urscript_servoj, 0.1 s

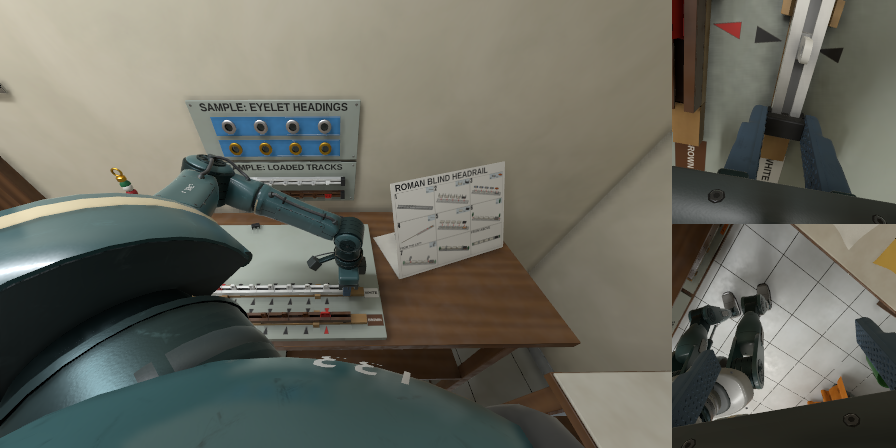R joints 168 73 -124 120 -50 115 -131, 267 -329 490, 0 0 -100, 0 -100 0, 110. L joints 67 57 -99 112 66 -69 11, 374 251 57, 1 0 -100, 76 65 1, 28. Torso joints 480. Base. Head 40 43. Camera 93 53 613, 56 47 -68, 64 -77 0
servoj([2.9368, 1.2690, -2.1699, 2.0910, -0.8776, 2.0155, -2.2789]) # right
rq_move(0) # right
servoj([1.1710, 1.0024, -1.7331, 1.9489, 1.1569, -1.2007, 0.1838]) # left
rq_move(190) # left
set_torso([0.480])
set_base([0.000, 0.000, 0.0000])
set_head([0.6970, 0.7490])

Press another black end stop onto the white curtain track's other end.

servoj([2.9346, 1.2662, -2.1706, 2.0893, -0.8783, 2.0135, -2.2800]) # right
servoj([1.1612, 0.9961, -1.7357, 1.9358, 1.1505, -1.1902, 0.1813]) # left
rq_move(216) # left
set_head([0.6954, 0.7484])
